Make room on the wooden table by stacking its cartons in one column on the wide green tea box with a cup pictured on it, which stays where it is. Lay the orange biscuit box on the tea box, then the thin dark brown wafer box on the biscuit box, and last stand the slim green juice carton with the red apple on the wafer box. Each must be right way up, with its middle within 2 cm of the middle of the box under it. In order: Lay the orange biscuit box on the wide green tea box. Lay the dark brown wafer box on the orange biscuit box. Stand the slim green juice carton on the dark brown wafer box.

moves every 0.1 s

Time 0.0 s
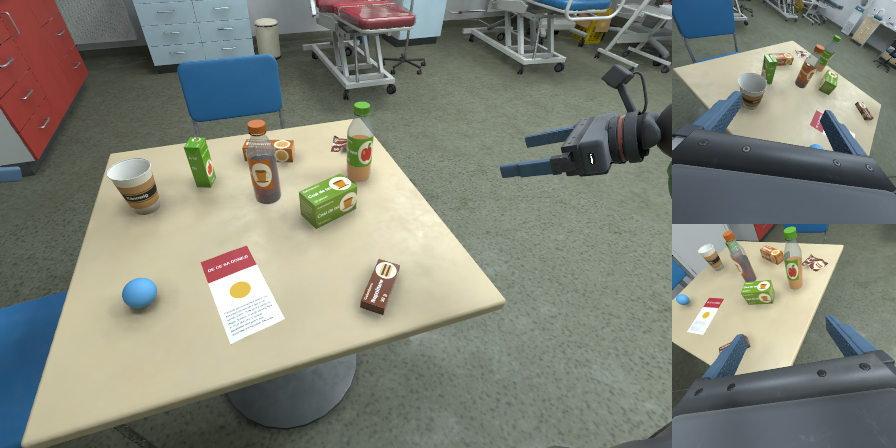C543 R580580379435553555565499576110e658645276 L376576368559538571579492439110e325621224

R500499499 L500499499
Le495492498
Le488477491
Le484468487
Le483464486
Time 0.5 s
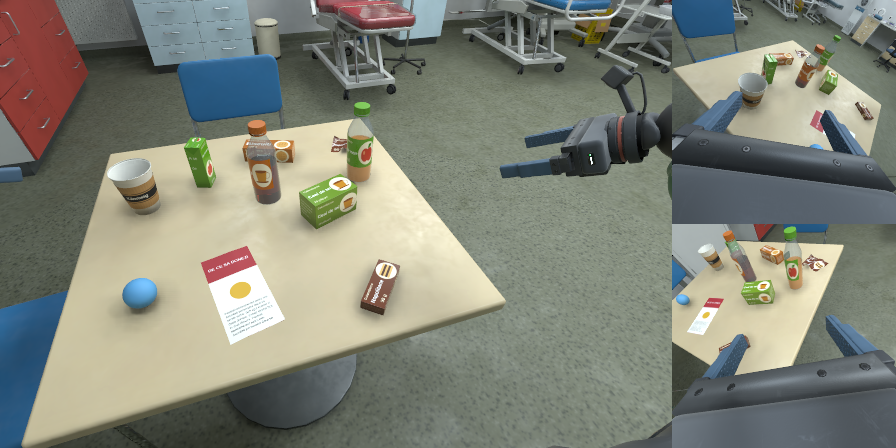C543 R580580379435553555565499576110e658645276 L376576368559538571579492439110e321613220

Le485466489
Le487467491
L501498499e488467491
Le490469493
Le492472495
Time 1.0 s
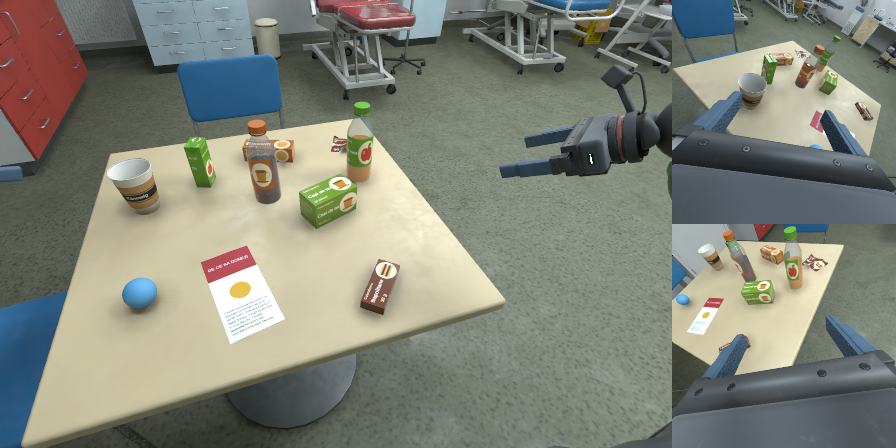C543 R580580379435553555565499576110e658645277 L376576368559538571579492439110e314595214

L500499499e493474496
Le494476497
Le495479498
Le496481500
Le497486500
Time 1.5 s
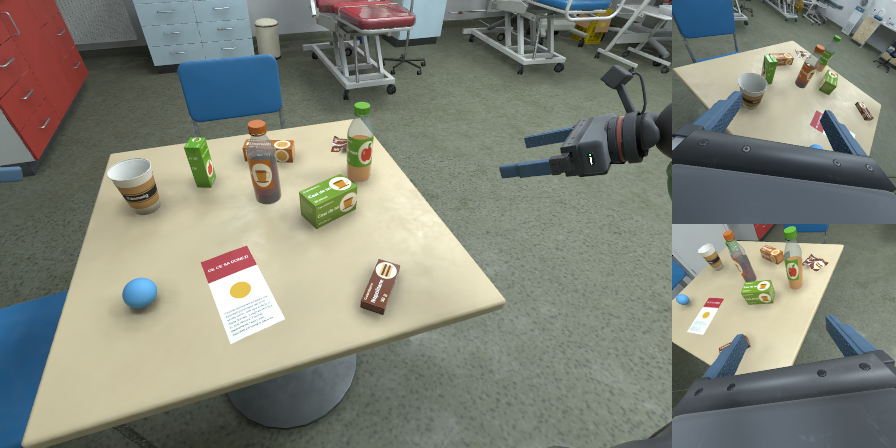C543 R580580379435553555565499576110e658645276 L376576368559538571579492439110e311581210

hold
hold
L500499499
hold
hold
L506500506500500500496
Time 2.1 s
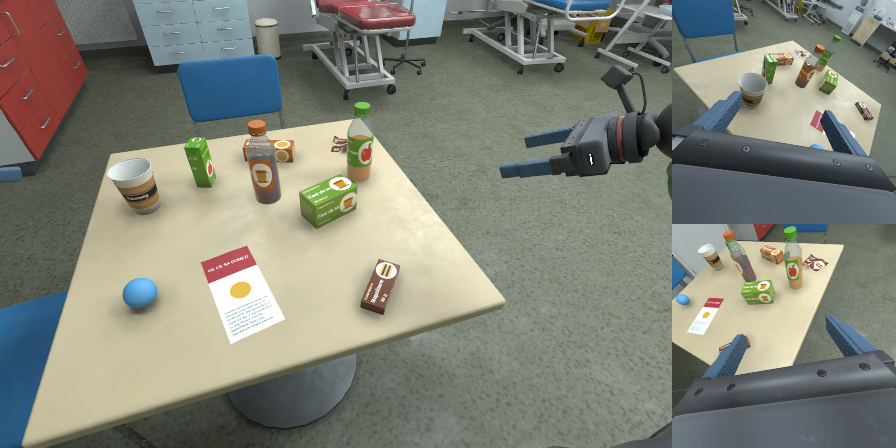C543 R580580379435553555565499576110e658645276 L376576369559538571579492439110e310579210

L511503515499500501500
L517507526498502503500
L522509533496503505500
R501499499 L527511538493505507500
L527511540490507509500
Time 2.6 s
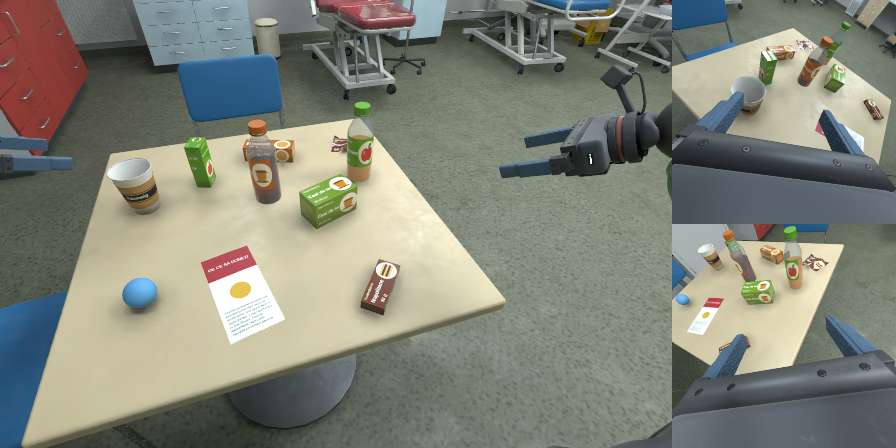C543 R580580379435553555565499576110e658644276 L386581385559549564576493435106e313589231

L528512541489509510500
L528512540490510510500
L528512540491511510500
R500498499 L528511541491512510500
L528511540492512509500
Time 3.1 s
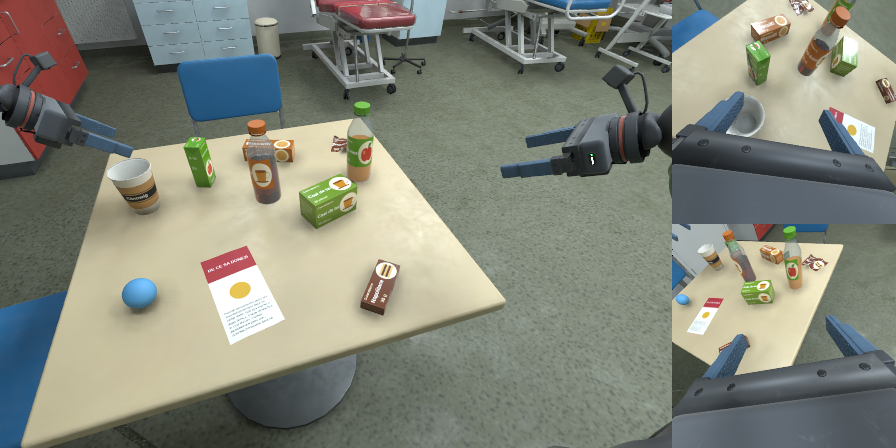C543 R580580379435553555565499576110e658645276 L401588406559569542563493422106e324592269

L528511540493512508500
R500498498 L527511540494513507500
L527510541495514506500
L526510540496514506500
L526511540497514506500
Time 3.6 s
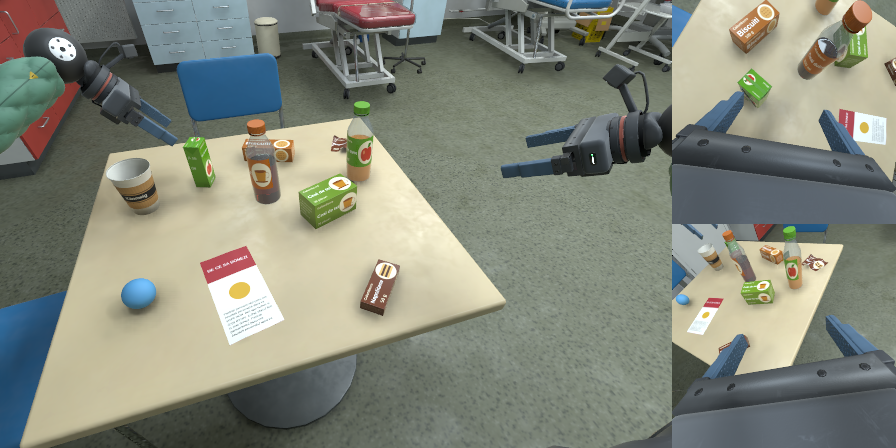C543 R580580378435553555565500576110e658644275 L416595428558579519542491410106e342588300

L526511541498515506500
L526510541499515506500
L526510541501515505500
L526511540502516505500
L525513540503517505500
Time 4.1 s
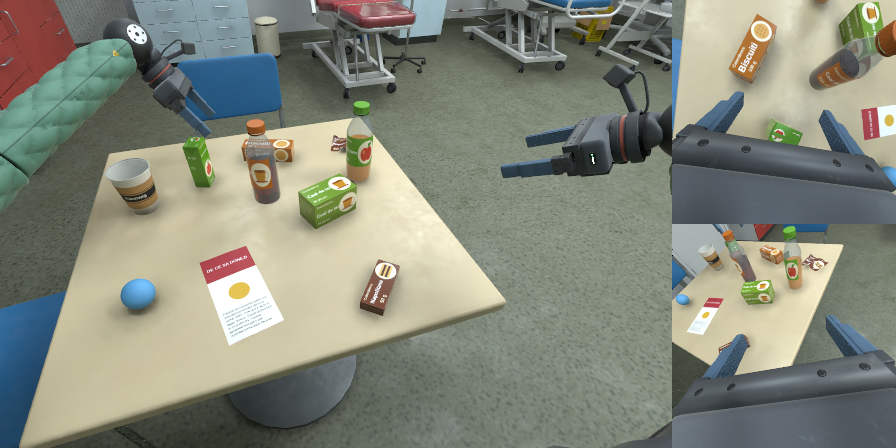C543 R580580378435553555565500576110e658644275 L430601449554584502515493401106e367580325

L527515540504517505500
L528519538505515505500
L528522535505513504500
L525524526504509503500
R499498498 L521524518503505502500
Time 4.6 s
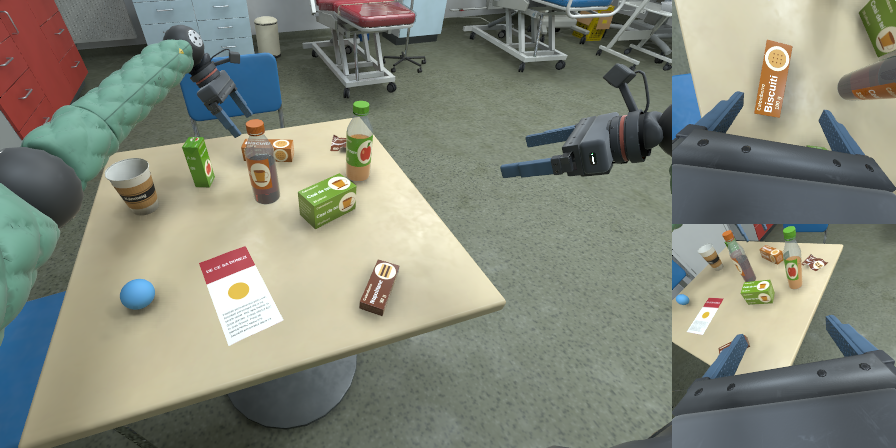C543 R579580378435553555565500576110e657644275 L444612467548588495492499400106e400572343

L514522509
L511518503
L507513500501500500500
L506508499
L504503498
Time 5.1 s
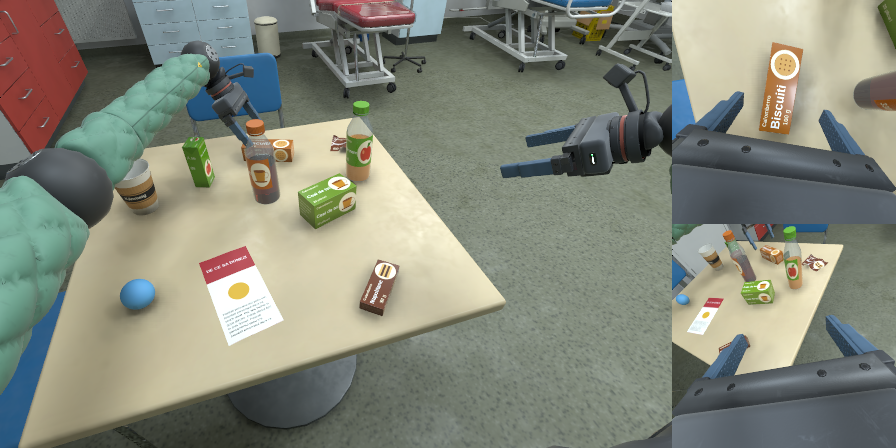C543 R579580378435553555565500576110e657644275 L449621470547588496491500400106e409573345

L501501497
hold
hold
L500498497
hold
L501500498500500500472
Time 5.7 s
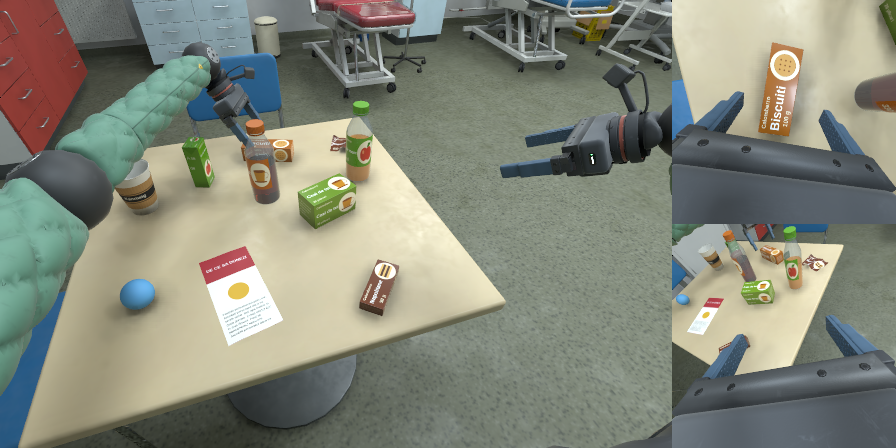C543 R579580378435553555565500576110e657644275 L449621470547588496491500400106e409574345

L505508500500498500500
L510517502500497500500
L513524501
L515526499500499500500
L512522497
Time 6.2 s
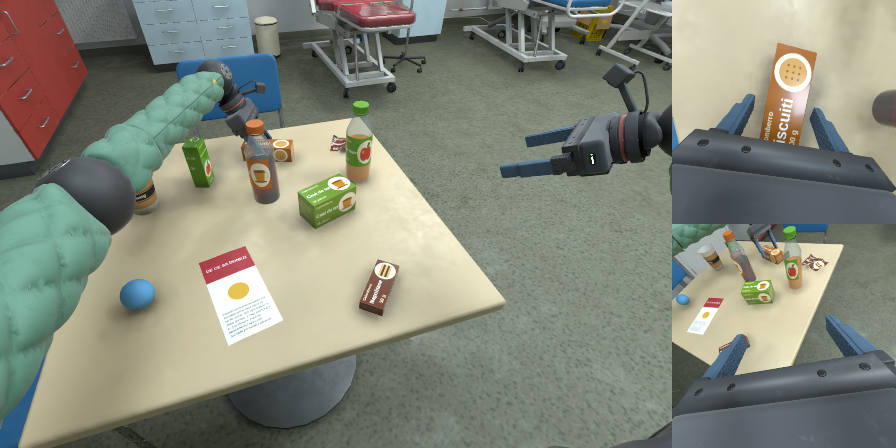C543 R579580378435553555565500576110e657644275 L455632471547588497494499400078e415577346

L508513496
L505506496
L502502496
hold
hold
hold
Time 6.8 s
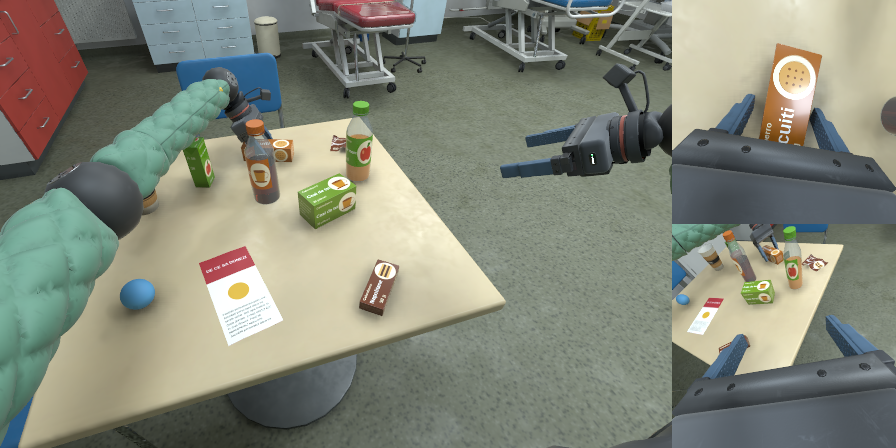C543 R579580378435553555565500576110e657644275 L457636471547588497494500400078e417579346

L499498496501499500469
hold
L499499497500500500500
hold
L501498497500500500495
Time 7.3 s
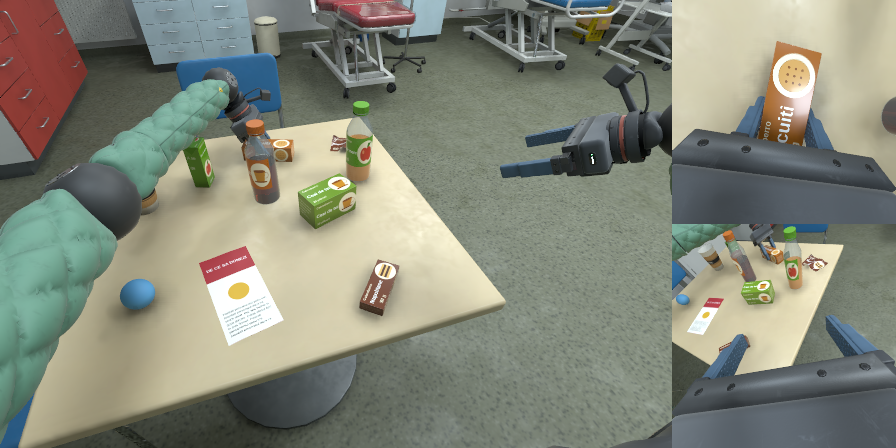C543 R579580378435553555565499576110e657644275 L457636471547588497494500400049e417580346

hold
hold
hold
L500498496
hold
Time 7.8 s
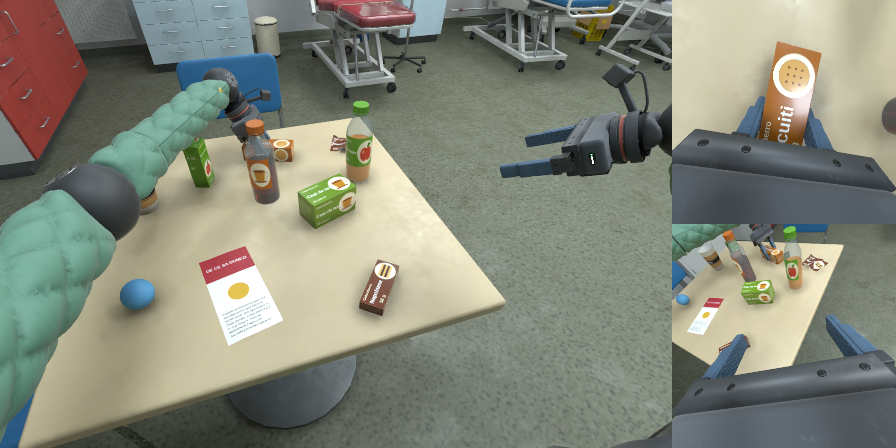C543 R579580378435553555565500576110e657644275 L457636471547588497495500400048e416580346

hold
L500489497
L500479496
L502465495500499500500
L505455494500497500507
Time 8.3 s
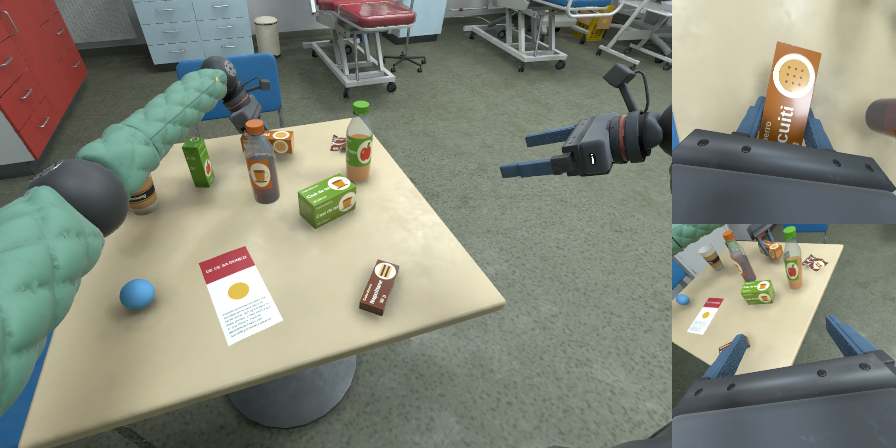C543 R579580378435553555565500576110e657644275 L458626470547588498496500400048e413578345

L509449492500493499500
L515448489500489499500
L519451486500486499500
L524454483500485500500
L528459480500485500500
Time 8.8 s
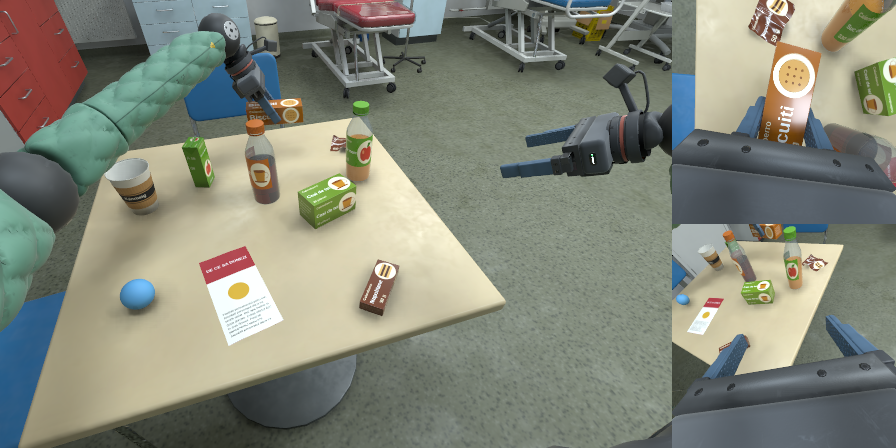C543 R579580378435553555565500576110e658644275 L468602464546588509518500402048e398573342

L532461477500485499500
L532466474500484499500
L532468471500484499500e493498498
L530470468500485500500
L529472464500485500500
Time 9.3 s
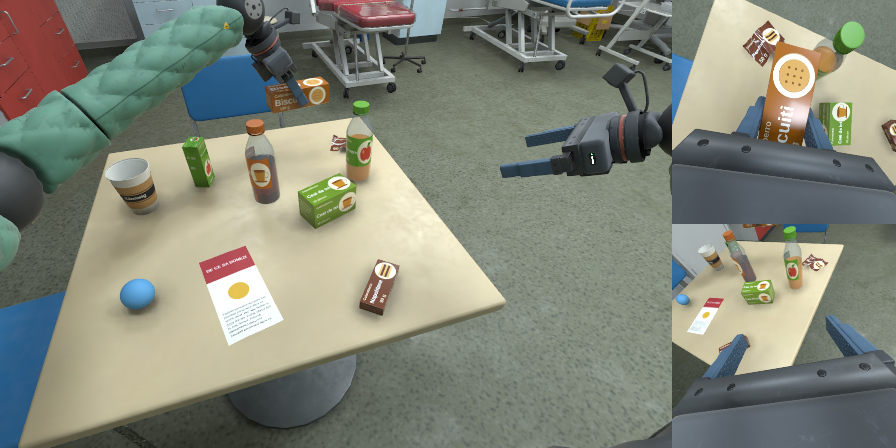C543 R579580378435553555565500576110e658644275 L485585450542588522545501411048e389570339

L524478459500484499500
L521485454499484499500
L518496452499484500500
L517506452499484500500
L515518454500484500500
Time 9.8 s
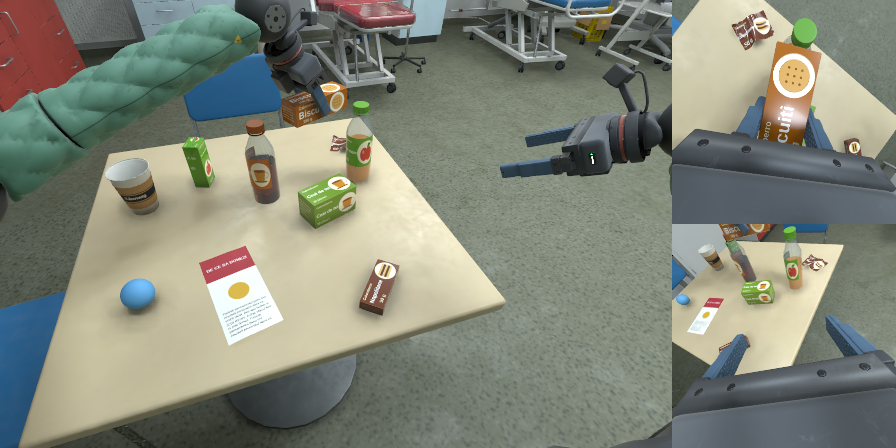C543 R579580378435553555565500576110e657644275 L495583426534588533570500428048e380569335

L513528458500485500500e494521494
L510536466499486499500
L507543474499487499500
L504541483500490500500
L503537489500494500500
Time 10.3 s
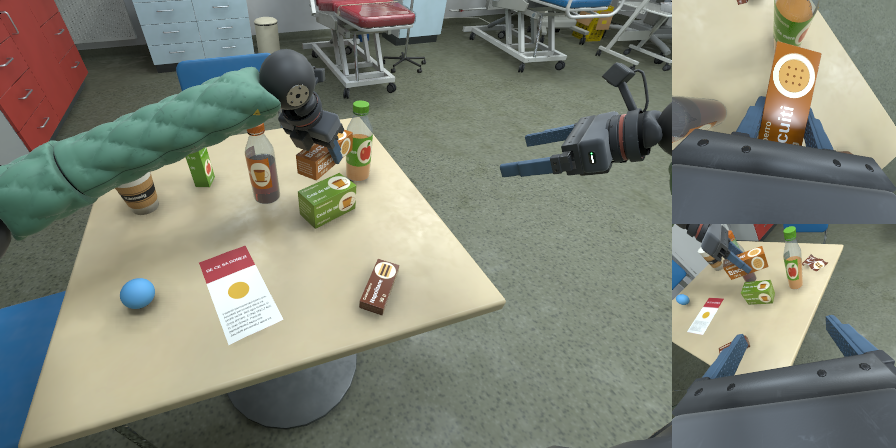C543 R579580378435553555565500576110e658644276 L499603413526588540584500445048e377580332

L501529494
L500524496
L500516497500500500500
L500509498
L499504499
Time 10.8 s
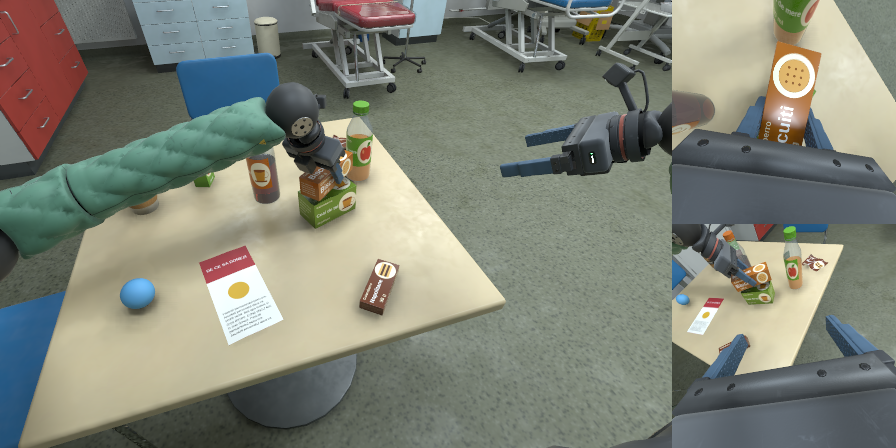C543 R579580378435553555565500576110e658644276 L500614411526588540584500446048e377587330

L499501499
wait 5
L499497498
hold
L499497498
hold
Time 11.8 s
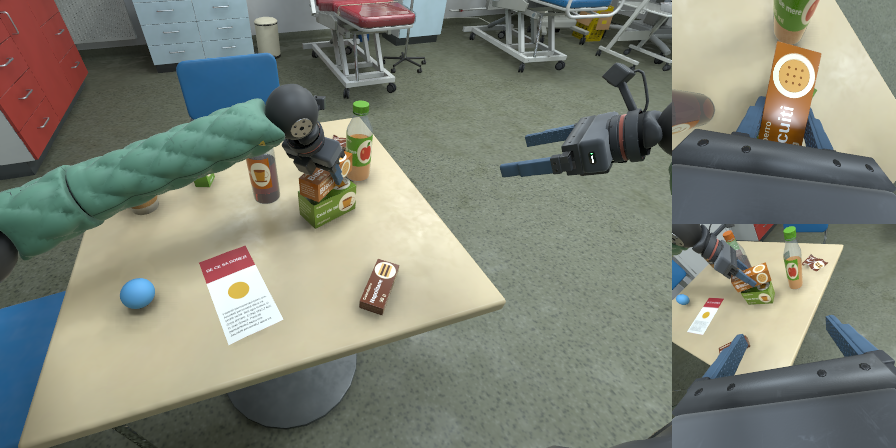C543 R579580378435553555565500576110e658644276 L499614411526588540584500446048e376587330

hold
hold
L499501499
L499503499
L498504499
L498504499
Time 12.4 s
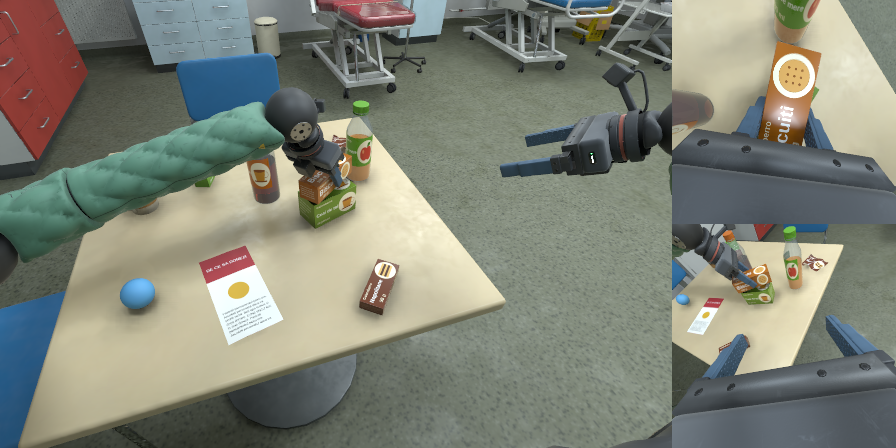C543 R579580378435553555565500576110e658644276 L499616411526588540584500446048e376588329

L499504499
L500504499
L500502499
L499501499
hold
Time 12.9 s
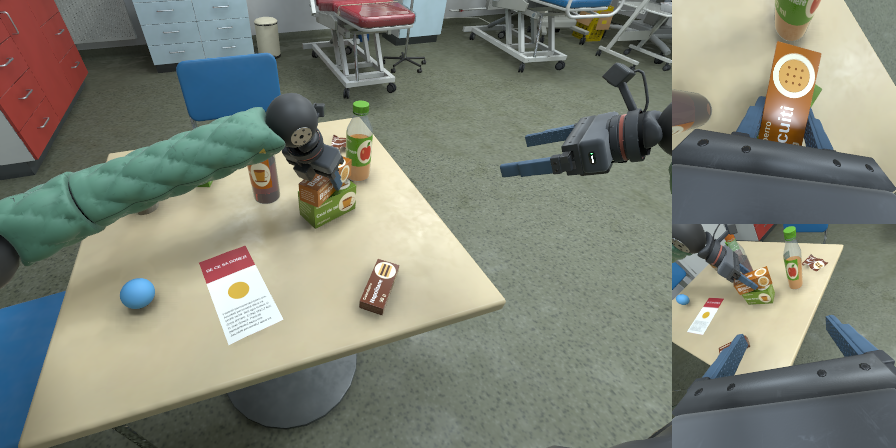C543 R579580378435553555565500576110e658644276 L499618411526588540584500446048e376589329

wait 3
L500499499
hold
hold
L499499498
hold
L499499499500500500527
hold
L500499499
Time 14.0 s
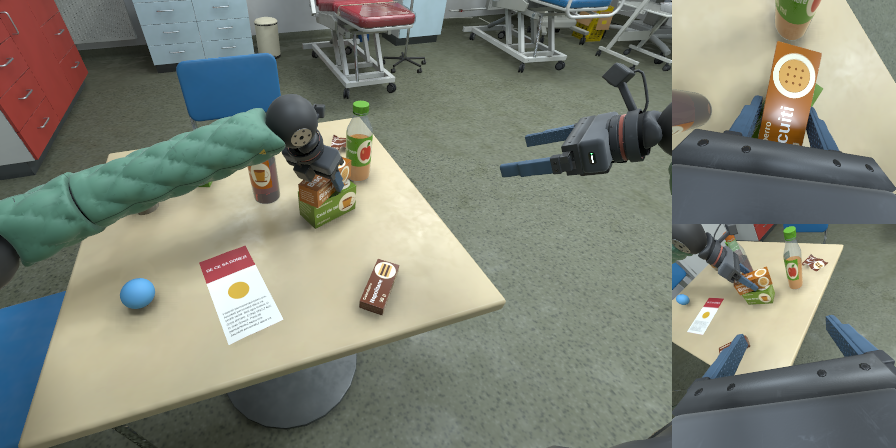C543 R579580378435553555565500576110e658644276 L499618412525588540584500446069e376589329

hold
hold
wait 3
L498489496
L496479493
L495467487
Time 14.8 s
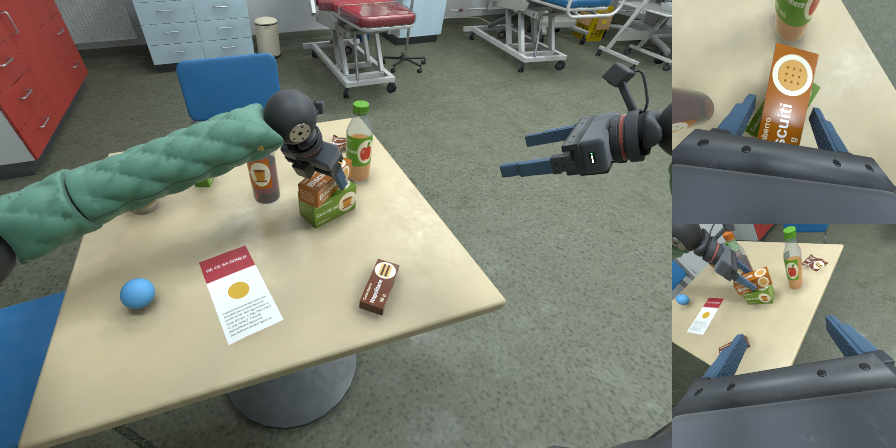C543 R579580378435553555565500576110e658644276 L498615410526588540584500446076e375587329

L494459481
L495453474500499500500
L498455468499498501500
L503459461499497501500
L509468456498497501500
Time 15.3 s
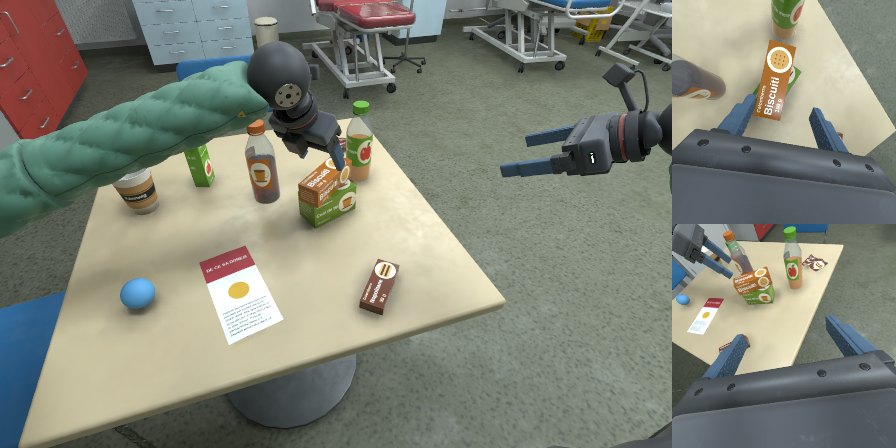C543 R579580378435553555565500576110e658644276 L497593396524588540586500449076e371577329

L516474452498497501500
L522481451498497501500
L526490451498497501500e518493512
L528499451498497501500e521496513
L527510453498497501500
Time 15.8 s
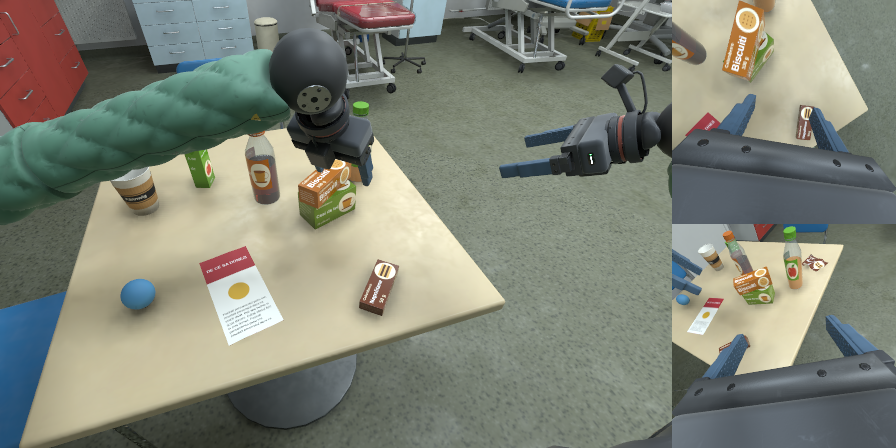C543 R579580378435553555565500576110e657644276 L509586371520590539589500454076e378572334

L526520456498497501500
L522530460498497501500
L516538466498497500500
L511545473498497500500
L509549478498498501500
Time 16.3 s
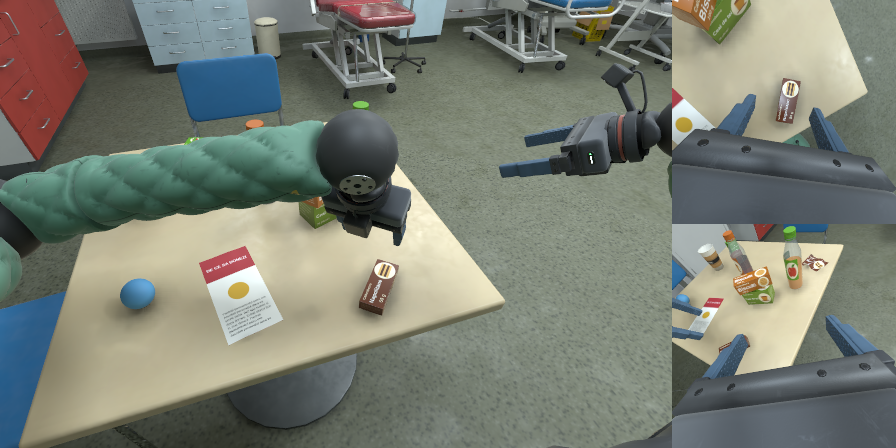C543 R579580378435553555565500576110e657644276 L519604352517591537591500459076e387581337

L507545486499498501500
L505540492
L503533498
L502524502
L502517502
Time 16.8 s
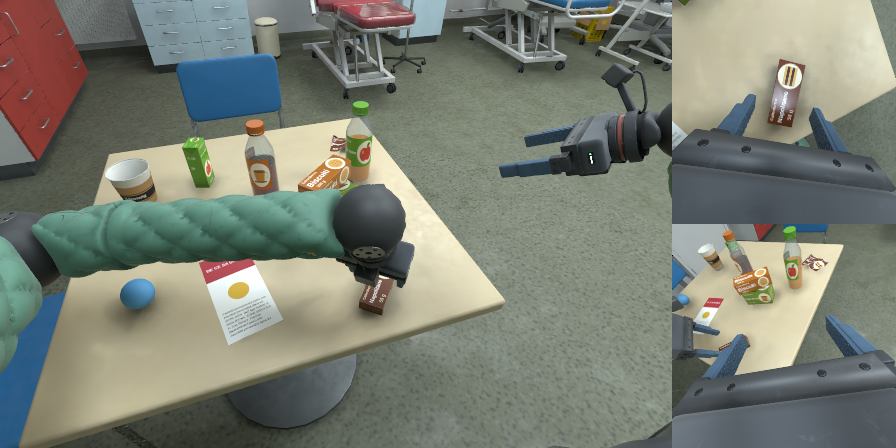C543 R579580378435553555565500576110e657644276 L522624349515592536592500461076e390593335

L502509502
L501504501
L500502500
hold
hold
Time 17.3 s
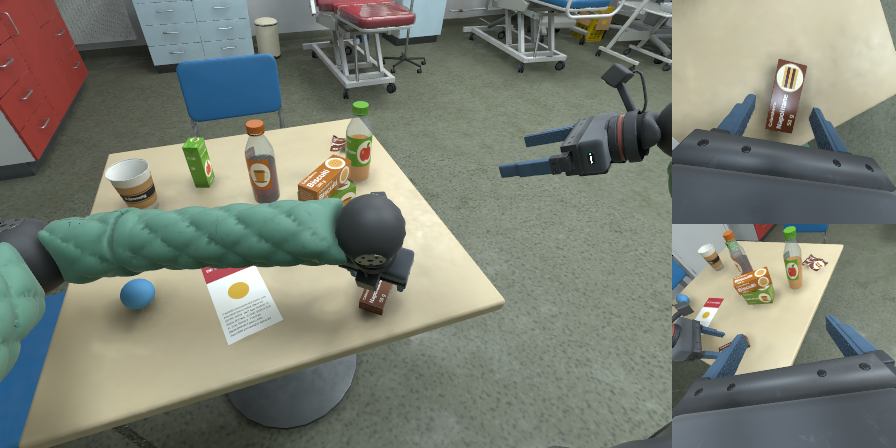C543 R579580378435553555565500576110e657644276 L522627350515592537592500461076e390595334

hold
L501506501500500500493
L502513504
L503517506
L503516507
L502513505
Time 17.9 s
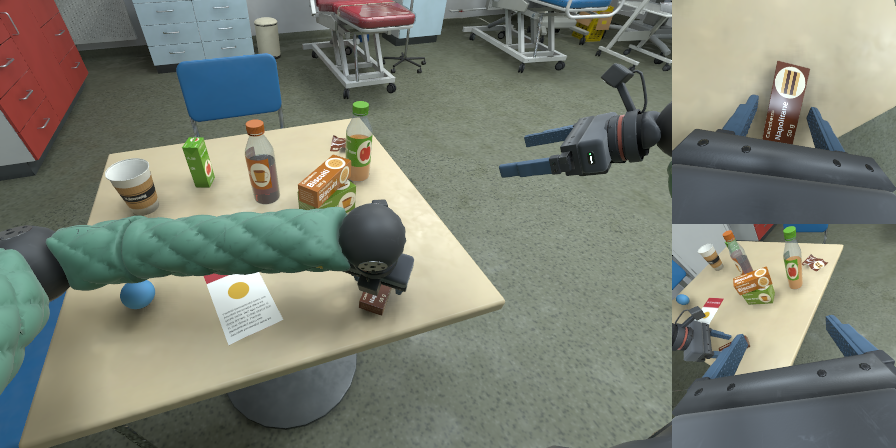C543 R579580378435553555565500576110e657644276 L523634353515592536592500461069e391598334

L501509503
L500504501
L500501500
hold
hold
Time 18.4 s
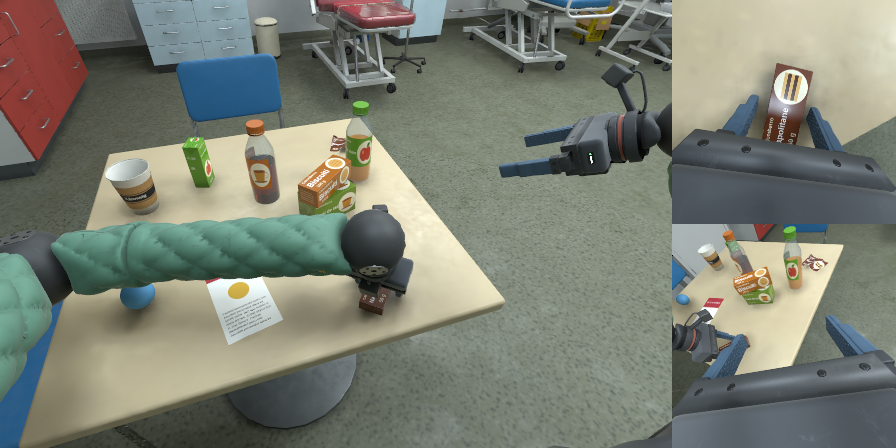C543 R579580378435553555565500576110e657644276 L524637354515592536592500461069e391600333

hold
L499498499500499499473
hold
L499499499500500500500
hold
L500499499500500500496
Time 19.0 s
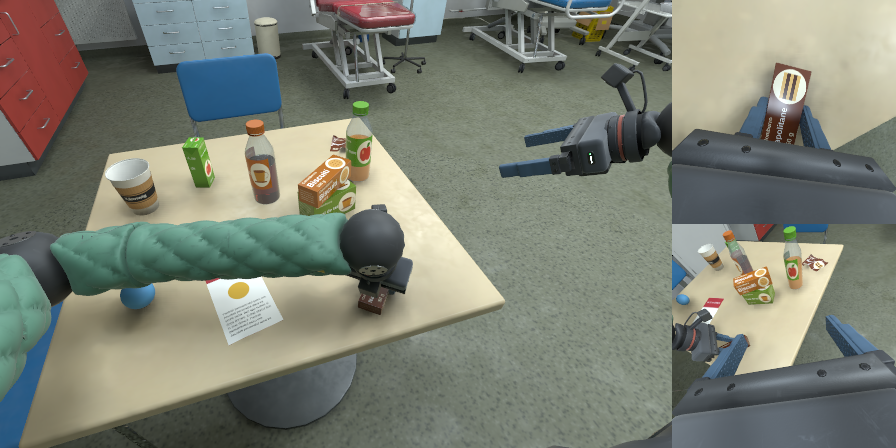C543 R579580378435553555565500576110e657644276 L524637354516592536592500461043e391600333

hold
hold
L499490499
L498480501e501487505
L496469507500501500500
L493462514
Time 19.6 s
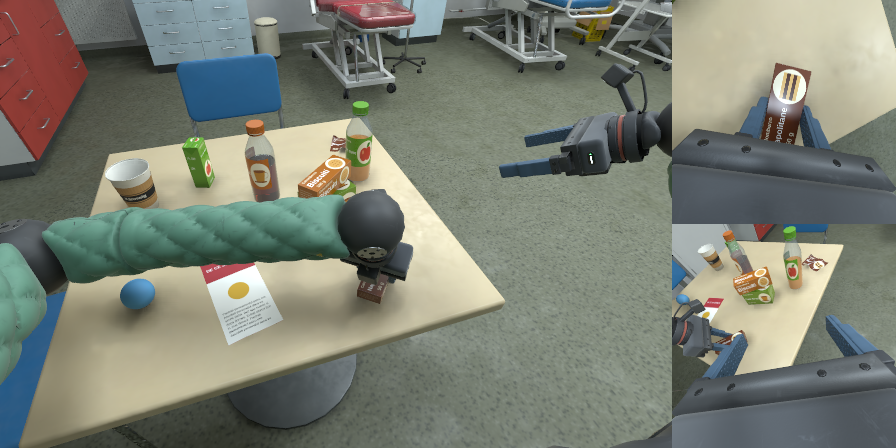C543 R579580378435553555565500576110e657644276 L523628356516592536592500460044e390595334

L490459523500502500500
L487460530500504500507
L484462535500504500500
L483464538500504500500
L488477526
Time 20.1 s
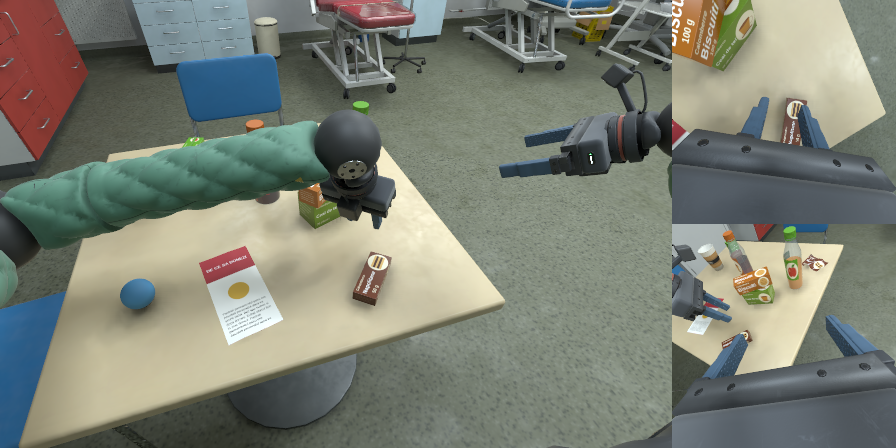C543 R579580378435553555565500576110e657644276 L516609373518592535589500455042e385583335

L495489510501501500500
hold
L500498499500500500527
L499502495500499501500
L500506488500498502500
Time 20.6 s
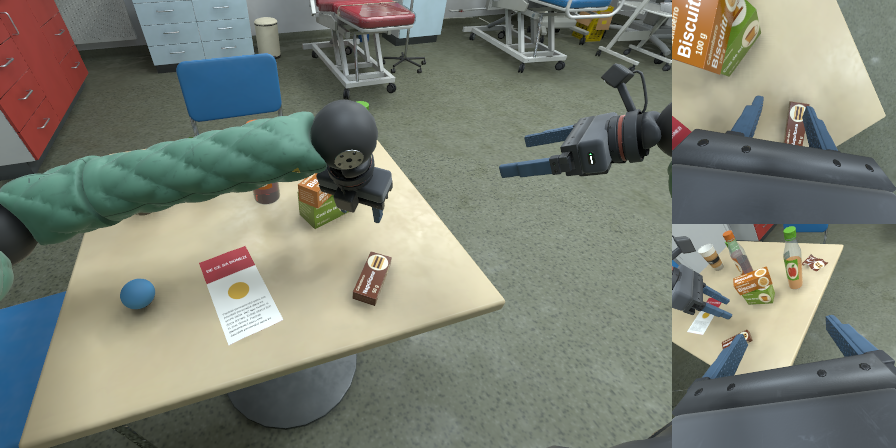C543 R579580378435553555565500576110e657644276 L515609373517592535590501455066e384581335

L502511478500496503500
L503514470500494504500
L505519465501495502500
L507523465502497497500
L506523470502499495500
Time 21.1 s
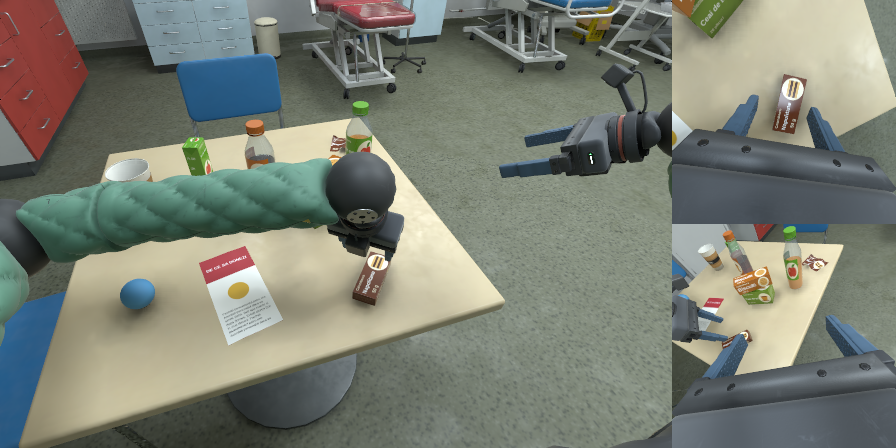C543 R579580378435553555565500576110e657644276 L518619358513592537593502462069e387587336

L503518481501500496500
L502512490501500498500
L502510496
L502507499
L501505500
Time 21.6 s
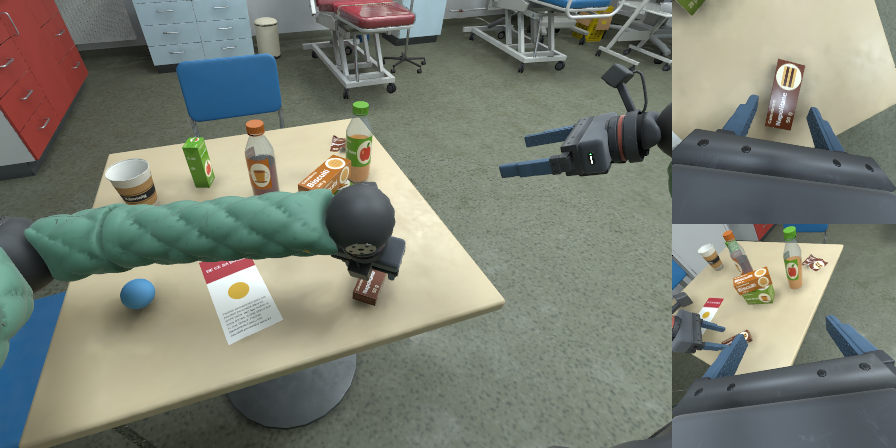C543 R579580378435553555565500576110e657644276 L519625355516591539593500462069e387593334

L500503500
L499502500
L499501500
L500501499
L500500499
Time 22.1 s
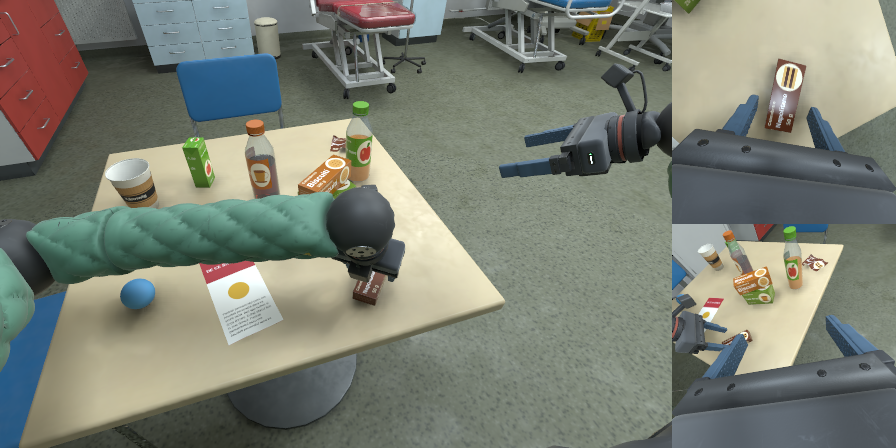C543 R579580378435553555565500576110e657644276 L520627355516591539593500462069e387594333

hold
hold
L500500499
L501506501
L502513504
L502517506
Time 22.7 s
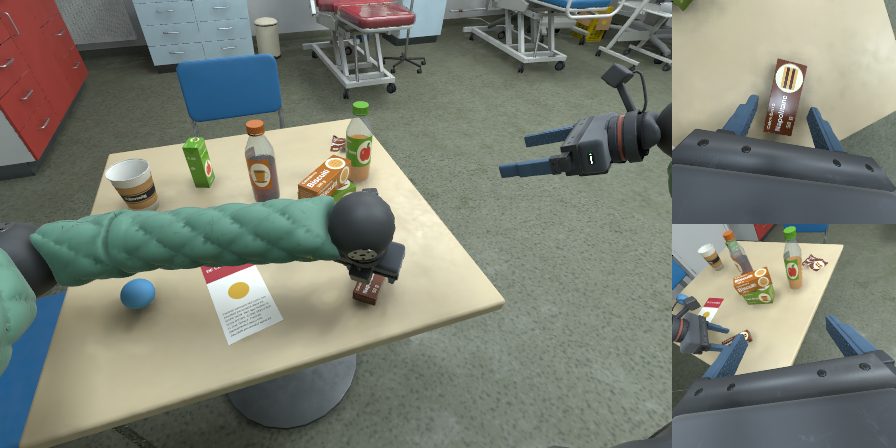C543 R579580378435553555565500576110e657644276 L520630356515591538593500462069e387596333

L502517507
L502513506
L501508503
L501504501
hold
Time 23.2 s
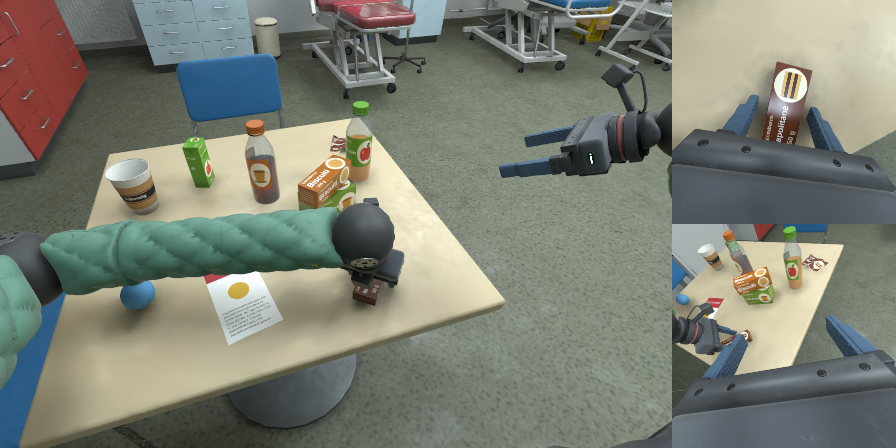C543 R579580378435553555565500576110e657644276 L521637359516591539593500462069e388599332

hold
hold
L499499499500500500473
hold
hold
hold
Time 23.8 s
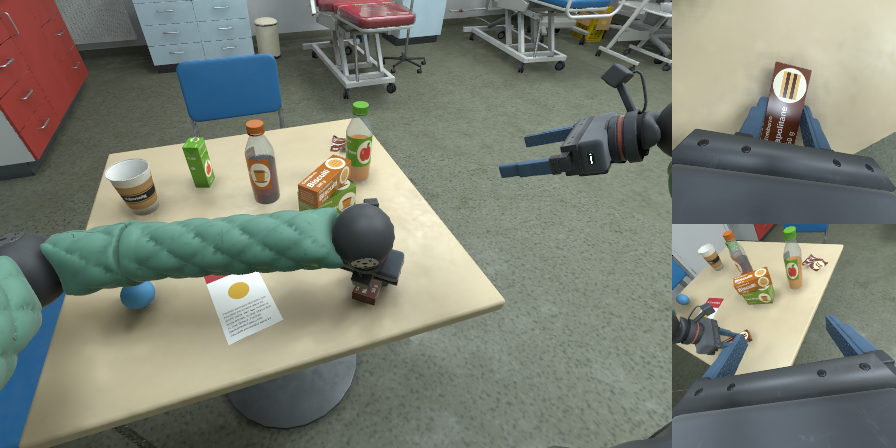C543 R579580378435553555565500576110e657644276 L521637359516591538593500462044e388600332

L500498499500500500496
hold
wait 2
L499491500
L498481501
L495470506500501500500e499480506
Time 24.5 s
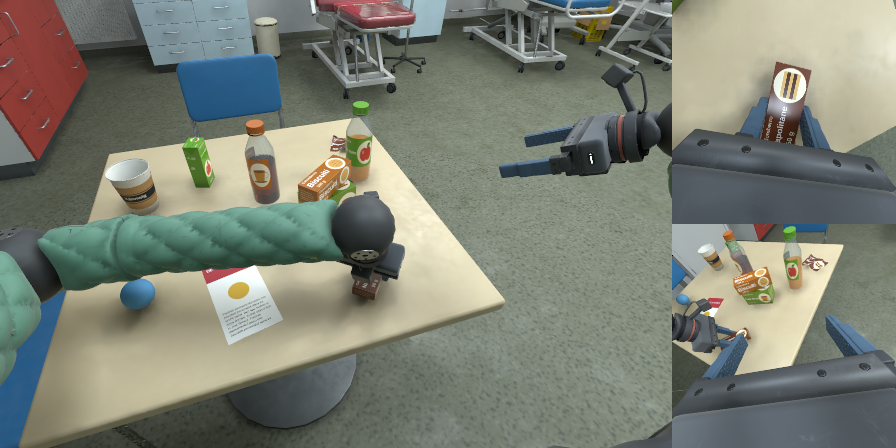C543 R579580378435553555565500576110e657644276 L521632360516591538592500462043e388598333

L492462513500502500500
L489458521500503500500
L486459527500504500500
L484461533500505500500
L483465536501506499500
